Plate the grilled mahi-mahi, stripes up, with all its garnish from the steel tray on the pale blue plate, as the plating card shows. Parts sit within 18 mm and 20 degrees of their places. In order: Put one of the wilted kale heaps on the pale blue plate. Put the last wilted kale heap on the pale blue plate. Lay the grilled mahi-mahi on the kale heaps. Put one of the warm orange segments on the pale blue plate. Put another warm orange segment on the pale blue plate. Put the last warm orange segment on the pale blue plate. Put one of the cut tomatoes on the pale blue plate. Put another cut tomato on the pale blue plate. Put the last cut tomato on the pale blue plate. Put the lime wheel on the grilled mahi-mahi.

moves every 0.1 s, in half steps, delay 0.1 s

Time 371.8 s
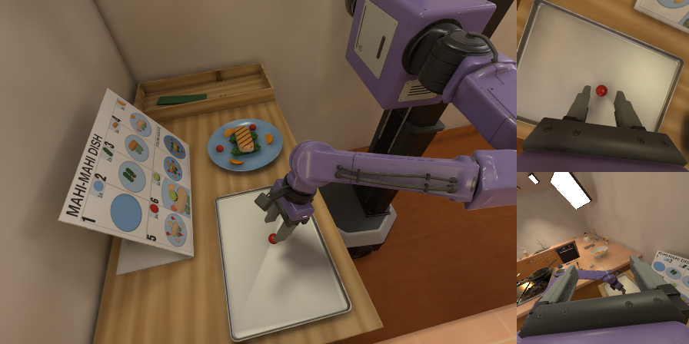C550 R519510407487507401402510514094e565509535 L499635317465593486463500593044e598569302

L487566494
L495544497
hold
hold
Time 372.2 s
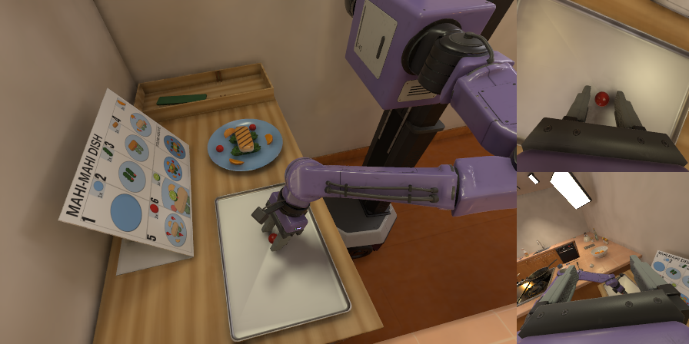C550 R518510407487507401402510514094e565509535 L497645316465592486463500593044e594569302

hold
hold
L500500500500500500478
hold
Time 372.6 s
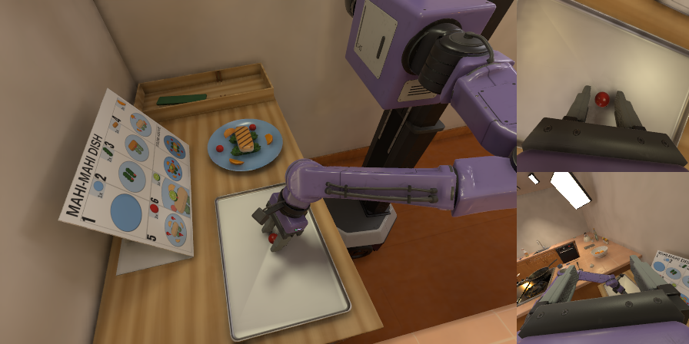C550 R519510407487507401402510514094e565509535 L497645316464592486463500593043e594570302

hold
hold
L500494503
L500466507500504500500
L498436520500510500500
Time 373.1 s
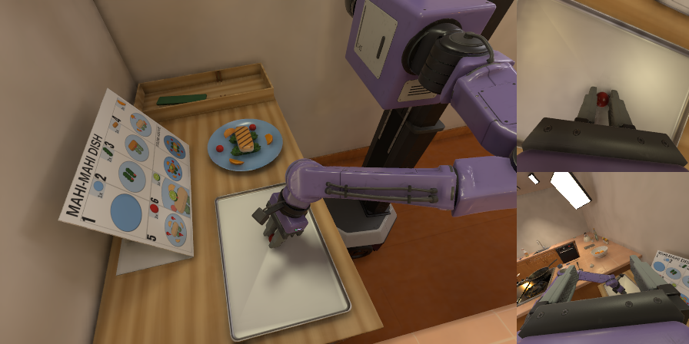C550 R519510407487507401402510514094e565509535 L497645317464592486463500593024e594570302

L495416548500524500500
L492416580500538500500
L490432603500546500500
L489454615498550499500
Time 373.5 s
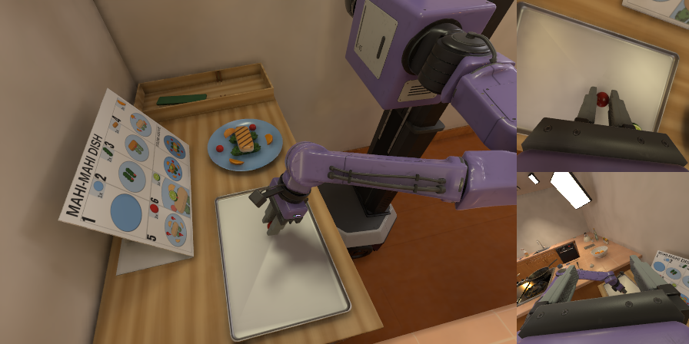C550 R519510407487507401402510514094e565509535 L497634322463592489472500596024e595569302

L490472618500552500500
L490482618500554500500
L493490617501554498500
L492494615501554498500
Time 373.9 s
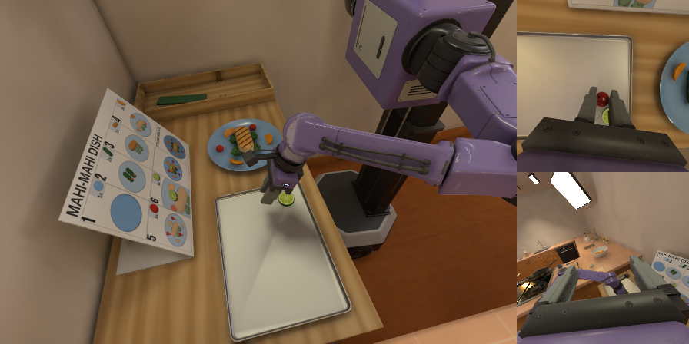C550 R518510407487507401402510514094e565509535 L495628341462592499500501600024e590567302

L492498615500552500500e444500509
L492500615502552501500e440502511
L494502616502552501500e437502516
L494502619503554500500e428500522
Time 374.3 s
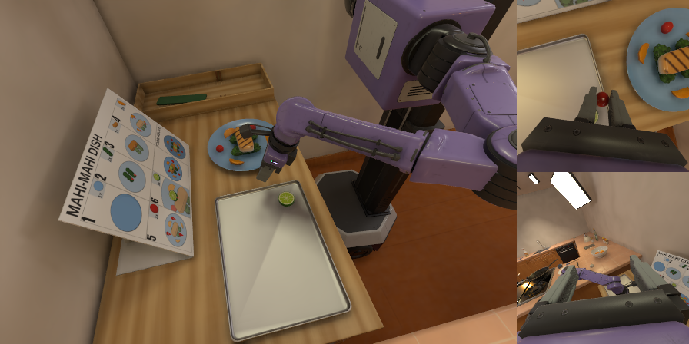C550 R519510407487507401402510514094e565510535 L494628359463593510528501596024e581567304

L493506623500554500500
L494512626500552500500
L494522619500546500500
L496530603502538501500
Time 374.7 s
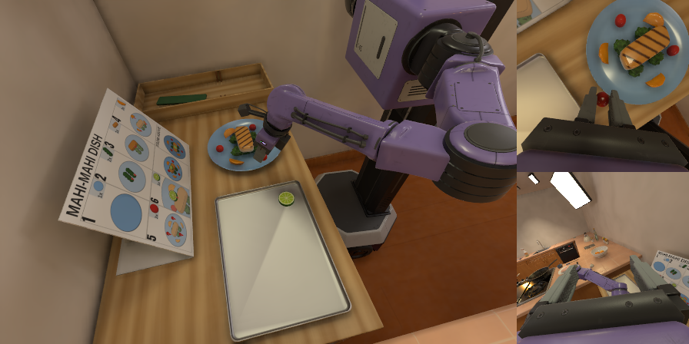C550 R519510407487507401402510514094e565509535 L493628378468593520555501584024e569566308

L497526569502524501500
hold
L500508514
hold
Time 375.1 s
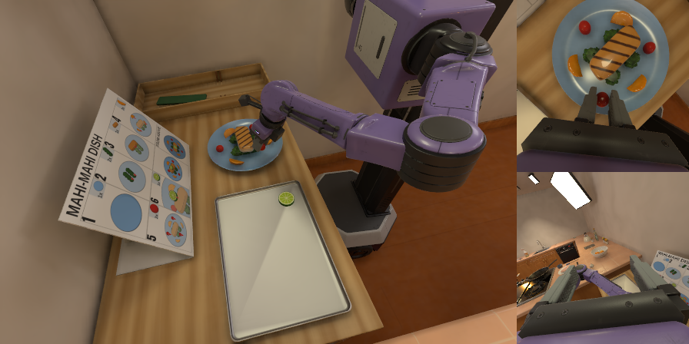C550 R518510407487507401402510514094e565509535 L492632391472593525568501574024e560567312

hold
L500500500
L500504500
L500528500501500498500
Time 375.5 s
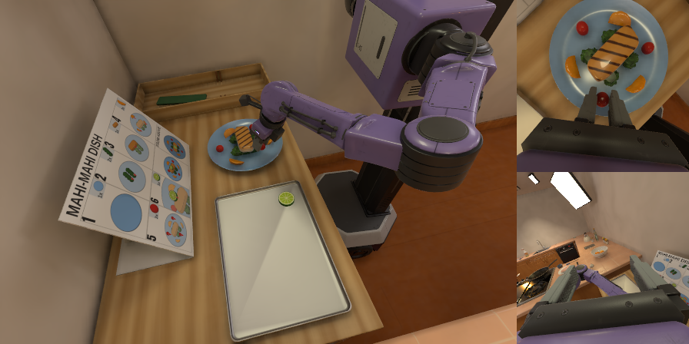C550 R519510407487507401402510514094e565509535 L492633391472592526568501573024e559568313

L501554498
L501564498501502498500
L501560498
L500538500
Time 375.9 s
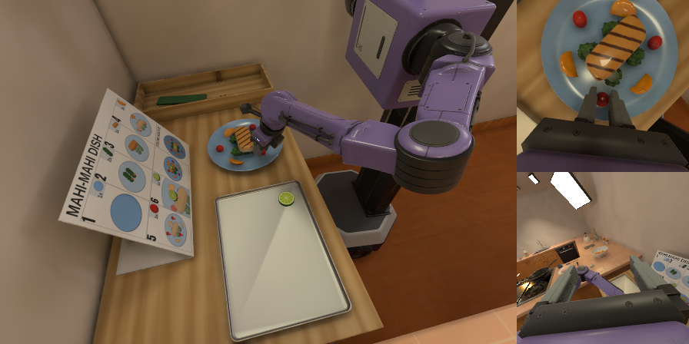C550 R519510407487507401402510514094e565509535 L492640391473592526568500573024e559570313

hold
hold
hold
L500502500
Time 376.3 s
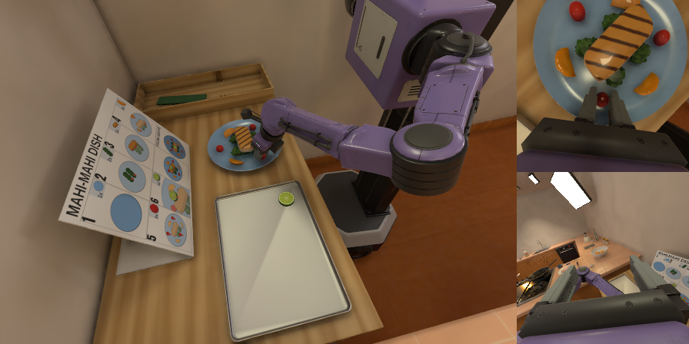C550 R519510407487507401402510514094e565509535 L492644391472592526569500573024e558571314

hold
L500500500500500500538
hold
hold
hold
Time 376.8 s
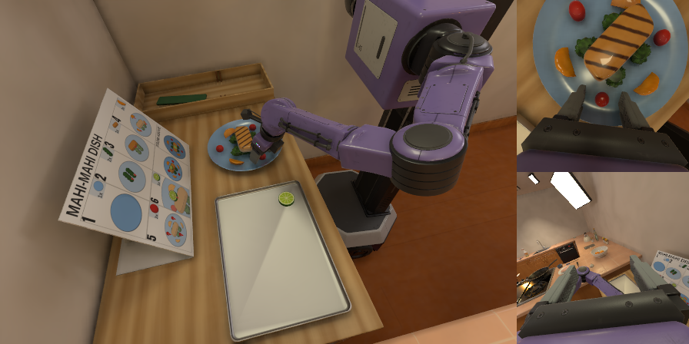C550 R519510407487507401402510514094e565509535 L492644391472592527569500573062e558571314

L500496500500498500500
L501472496500496500500
L504442488499490502500
L514420463499472502500
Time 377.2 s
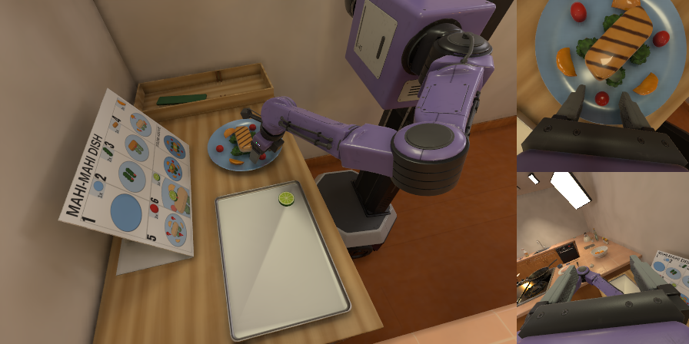C550 R518510407487507401402510514094e565509535 L492642391472592526568500574062e558571313

L528416434498452499500
L540430406500436500500
L547452389500426500500
L551474379500422500500
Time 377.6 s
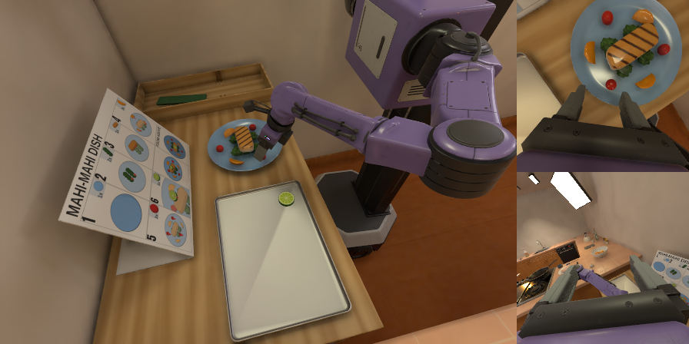C550 R519510407487507401402510514094e565509535 L496630381466592518548500588062e567567309

L554490376498420499500
L556502373500420497500
L555514375500422497500
L549528390498434499500
